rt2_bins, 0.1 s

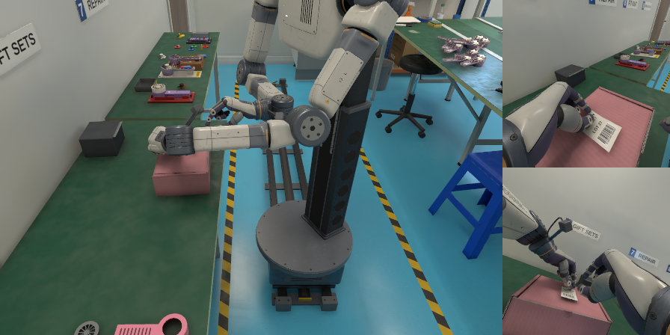R 425 -1 159, 80 -17 -58, 49 -39 78, 4, tips 15 33 124, 15 61 125, 7 43 74, -9 40 66, -21 39 59. L 537 -54 94, -37 -45 -81, -52 82 -22, 0, tips 15 -38 124, 16 -56 126, 6 -43 74, -10 -40 66, -21 -39 60. Camera 780 826 671, -41 -69 -60, -86 51 0

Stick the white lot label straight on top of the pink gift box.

0 128 128 128 128 128 128 243 128 128 128 128 128 128 128 128 128 128 128 128 128 128 128 128 128 128 128 128 128 234 128 128 128 128 128 128 128 128 128 128 128 128 128 128 128
